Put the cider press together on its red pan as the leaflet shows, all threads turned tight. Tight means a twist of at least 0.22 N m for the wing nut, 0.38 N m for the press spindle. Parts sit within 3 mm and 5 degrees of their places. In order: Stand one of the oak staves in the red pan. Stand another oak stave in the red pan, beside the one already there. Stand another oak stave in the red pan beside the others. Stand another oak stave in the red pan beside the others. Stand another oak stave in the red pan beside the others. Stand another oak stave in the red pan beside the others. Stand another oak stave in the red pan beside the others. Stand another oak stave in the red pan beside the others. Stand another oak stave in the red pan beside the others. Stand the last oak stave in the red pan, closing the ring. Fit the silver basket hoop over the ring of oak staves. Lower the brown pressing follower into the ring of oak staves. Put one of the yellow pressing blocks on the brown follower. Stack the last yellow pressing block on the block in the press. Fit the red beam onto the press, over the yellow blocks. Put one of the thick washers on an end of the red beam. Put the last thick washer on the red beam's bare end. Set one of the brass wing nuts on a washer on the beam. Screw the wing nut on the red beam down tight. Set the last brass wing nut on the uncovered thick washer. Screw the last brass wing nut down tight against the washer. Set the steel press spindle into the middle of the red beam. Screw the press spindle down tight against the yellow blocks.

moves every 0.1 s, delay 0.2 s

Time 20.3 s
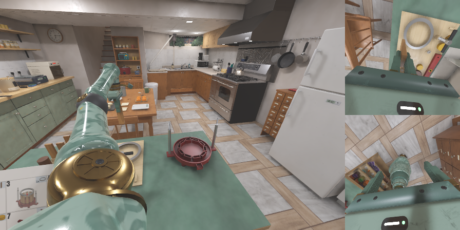C527 R599573167500600500490500401110e570544106 L420574415500600500512500401012e432538347 E561526

B510496499
B507497500
hold
hold
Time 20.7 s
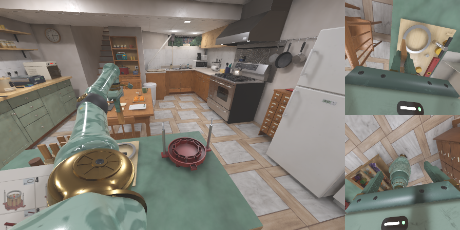C527 R599573167500600500490500401110e569544106 L420574415500600500512500401012e431538346 E561526

hold
hold
hold
hold
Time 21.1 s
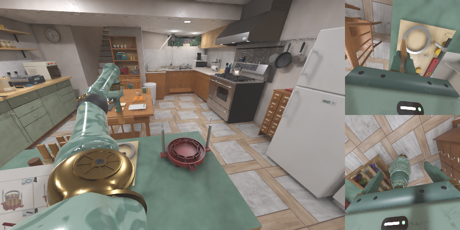C527 R599573167500600500490500401110e569544106 L420574415500600500512500401012e431538346 E561526

E512500
E538498
E568497
E588496
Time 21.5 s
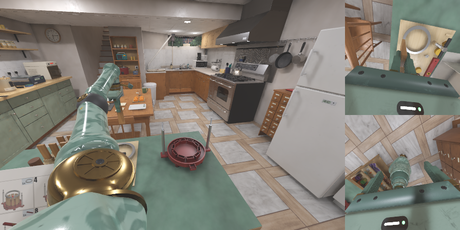C527 R597573165500600500488500401110e567544104 L424574417500600500510500401012e434538348 E562526

E586496
E562497
hold
hold
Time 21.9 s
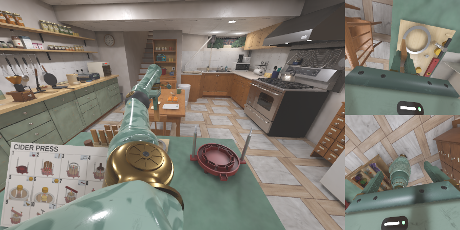C526 R572574136500600500456500410110e523544089 L491574431500600500477500403012e478538362 E581526

hold
hold
hold
hold
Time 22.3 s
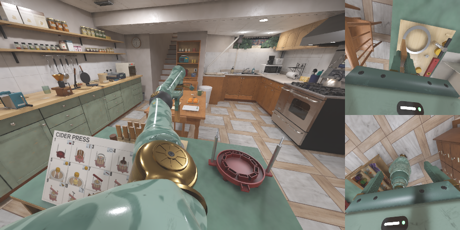C526 R565574130500600500449500414110e512544087 L507574431500600500470500405012e488538363 E586525

L507501496500501500500
L517503491500503500500
L530506484500505500500
L540508477499507499500
L549511472499509499500
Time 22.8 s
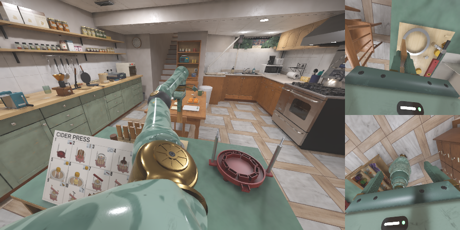C526 R565574130500600500449500414110e512544087 L514576427499600500466500406012e485538363 E586525

L555512469499510500500
L559512468499510500500
L559512468500510499500
L559512468500510499500
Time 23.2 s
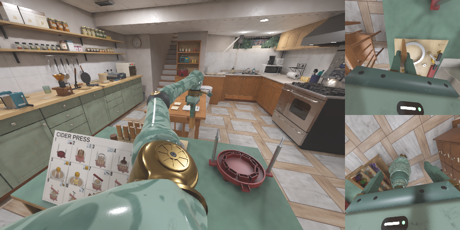C526 R565574130500600500449500414110e512544087 L535580415499600500454500411012e488539363 E586525

L558511469500510500500
L559512469500510500500
L559512469500510499500
L558512469500510499500
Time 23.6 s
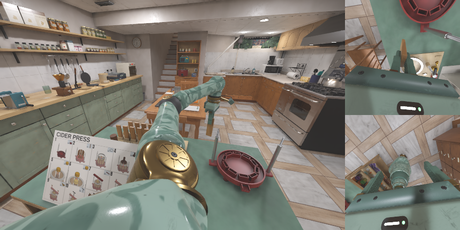C526 R565574130500600500449500414110e512544087 L563586401499600500440500420012e501545364 E586525

L558511469500510499500e545511489
L558511469500510500500e550507485
L557511469500510500500
L552512472501509499500
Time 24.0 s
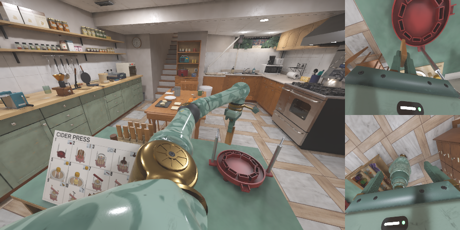C526 R565574130500600500449500414110e512544087 L584591389499600500430499428012e521550359 E586525

L543513477501508499500
L525515487
L509516495500502499500
L500511501
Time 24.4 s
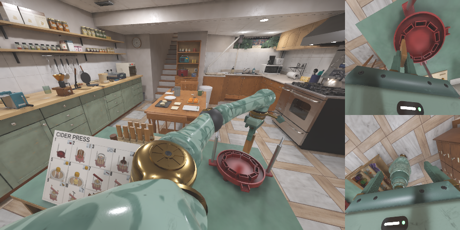C525 R565574130500600500449500414110e512544087 L602597380499600500423500437012e537552351 E586525

hold
L499500500
hold
hold
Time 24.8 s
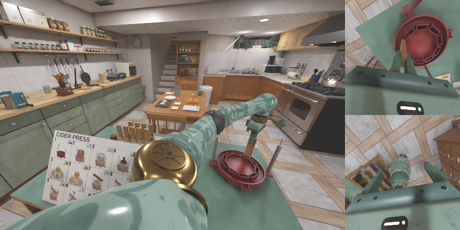C526 R565574130500600500449500414110e512544087 L602599380500600500422500437012e537553351 E586525

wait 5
L499499501
hold
L500499500
hold
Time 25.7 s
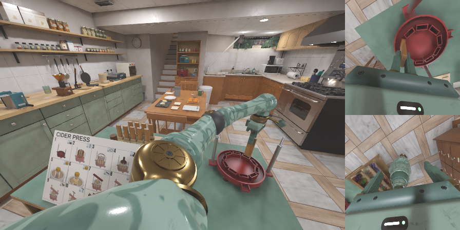C526 R565574130500600500449500414110e512544087 L602599380500600500422500437012e537553351 E586525

hold
L498500500
L497501501500499500500
L496503502
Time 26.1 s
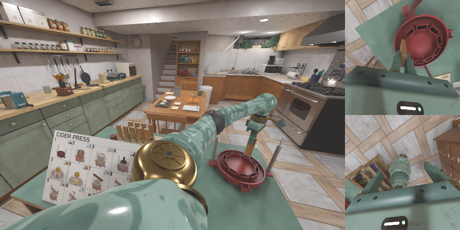C526 R565574130500600500449500414110e512544087 L602599380500600500422500437012e536553351 E586525

L498504501
L499505500
L500505499
L500505500
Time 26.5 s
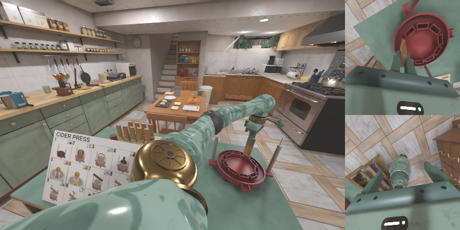C526 R565574130500600500449500414110e512544087 L601601380500600500423500436012e536554351 E586525

L500505500
L500505500
L500505500
L499505500
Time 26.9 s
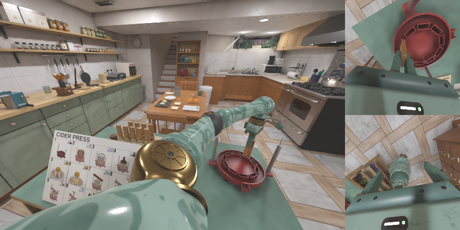C526 R565574130500600500449500414110e512544087 L601603380500600500423500436012e536555351 E586525

L499505500
L500505500
L500505500
L500505499
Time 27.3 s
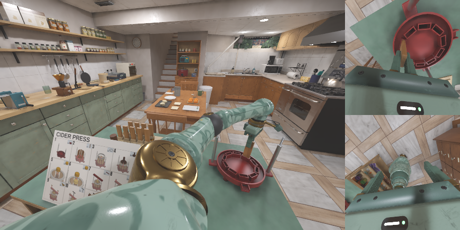C526 R565574130500600500449500414110e512544087 L601606380500600500423500436012e535556351 E586525

L499505500
L499505500
L500505500
L500506500
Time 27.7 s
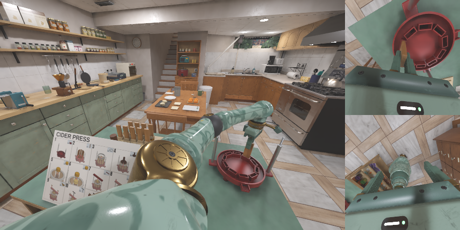C525 R565574130500600500449500414110e512544087 L601607380500600500423500436012e535557351 E586525

L500500501
L500500500
hold
hold
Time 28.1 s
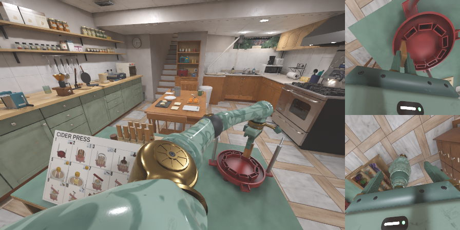C526 R565574130500600500449500414110e512544087 L601607380500600500423500436012e535557351 E586525

hold
hold
L500500500500500500515
hold
